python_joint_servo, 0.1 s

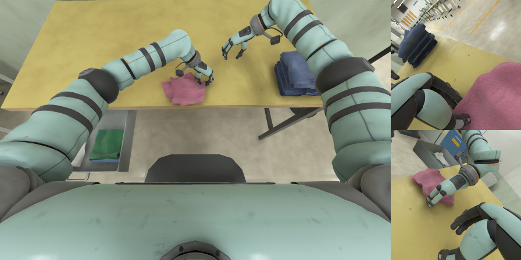R joints 70 40 -46 54 133 -93 -45, 602 -157 893, 0 7 -100, -3 100 7, 36, tips 12 15 104, 17 64 105, 3 64 105. L joints 70 21 -60 64 109 -72 -29, 530 -40 813, 0 3 -100, 6 100 3, 16, tips 13 -24 104, 18 -53 105, 4 -53 105. Torso joints 227. Base. Head 0 63. Camera 128 -1 1322, 32 0 -95, 0 -100 0
right.servo_j([1.230, 0.693, -0.809, 0.945, 2.321, -1.624, -0.784])
right.gripper.move(0.036)
right.move_thumb(0.012, 0.015, 0.104)
right.move_index(0.017, 0.064, 0.105)
right.move_middle(0.003, 0.064, 0.105)
left.servo_j([1.229, 0.372, -1.044, 1.111, 1.905, -1.251, -0.510])
left.gripper.move(0.016)
left.move_thumb(0.013, -0.024, 0.104)
left.move_index(0.018, -0.053, 0.105)
left.move_middle(0.004, -0.053, 0.105)
torso.move(0.227)
base.move(0.000, 0.000, 0.000)
head.move(-0.001, 1.100)

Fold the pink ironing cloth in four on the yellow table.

right.servo_j([1.231, 0.692, -0.809, 0.942, 2.322, -1.626, -0.785])
left.servo_j([1.224, 0.376, -1.042, 1.111, 1.907, -1.251, -0.517])
left.gripper.move(0.008)
left.move_thumb(0.013, -0.028, 0.104)
left.move_index(0.018, -0.047, 0.105)
left.move_middle(0.004, -0.048, 0.105)
head.move(-0.002, 1.099)
